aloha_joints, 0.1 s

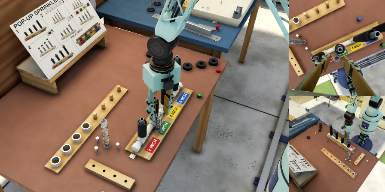R joints 1 35 127 0 18 32, 629 -11 137, 0 0 -100, -54 -84 0, 54. Torso joints 165. Camera 251 834 1109, 34 -64 -69, -88 -47 0
[0.017, 0.610, 2.213, -0.004, 0.318, 0.558, 0.31, 0.165]

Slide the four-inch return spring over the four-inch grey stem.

[0.017, 0.610, 2.212, -0.004, 0.320, 0.558, 0.14, 0.165]
